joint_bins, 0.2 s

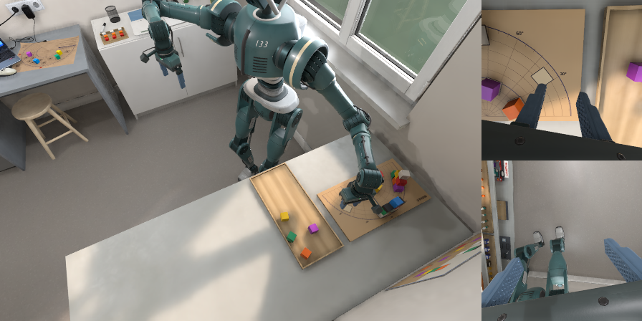R joints 103 62 -87 127 -76 98 -114, 348 -229 355, 0 0 -100, 0 -100 0, 110. L joints -27 39 50 96 47 -102 23, 197 610 110, -1 0 -100, 83 -56 -1, 42. Torso joints 485. Base. Camera 763 606 1050, -37 -40 -83, -70 72 -3

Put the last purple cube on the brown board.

128 128 128 128 128 128 128 255 154 133 99 119 120 129 152 97 128 128 128 128
